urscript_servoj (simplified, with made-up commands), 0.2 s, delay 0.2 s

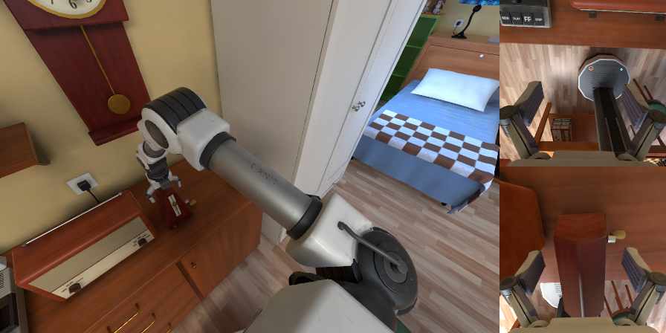R joints 114 -10 72 4 -31 7, 694 -160 166, 18 0 -98, -1 -100 0, 96. L joints 146 0 98 0 -48 0, 564 249 363, 0 0 -100, 0 -100 0, 96. Torso joints 742. Camera 116 -57 779, 51 -50 -69, -70 -72 0
right: servoj([1.9890, -0.1765, 1.2554, 0.0766, -0.5492, 0.1177])
right: rq_move(0)
left: servoj([2.5516, -0.0006, 1.7088, -0.0006, -0.8404, 0.0003])
left: rq_move(0)
set_torso([0.742])

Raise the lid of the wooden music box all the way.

right: servoj([2.1395, -0.1812, 1.3567, 0.1189, -0.5982, 0.0808])
left: servoj([2.5528, -0.0007, 1.7100, -0.0005, -0.8401, 0.0004])
